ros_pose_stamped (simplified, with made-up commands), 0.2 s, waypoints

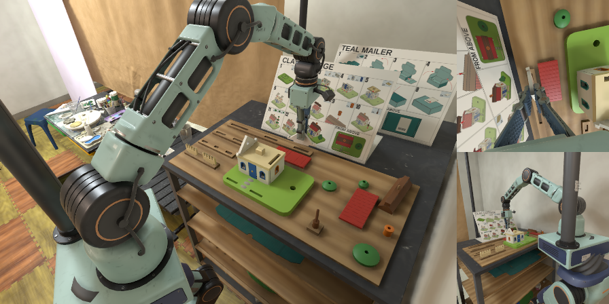R 621 208 91, 0 0 -100, -90 -43 0, 8. Base. Camera 113 -353 598, 30 74 -61, 89 -45 -11
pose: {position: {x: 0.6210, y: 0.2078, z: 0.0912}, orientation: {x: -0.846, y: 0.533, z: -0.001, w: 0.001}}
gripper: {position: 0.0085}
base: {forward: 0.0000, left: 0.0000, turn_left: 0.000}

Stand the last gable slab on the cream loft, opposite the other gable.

pose: {position: {x: 0.6110, y: 0.2032, z: 0.1152}, orientation: {x: -0.883, y: 0.469, z: -0.001, w: 0.001}}
gripper: {position: 0.0000}
base: {forward: 0.0000, left: -0.0005, turn_left: 0.000}
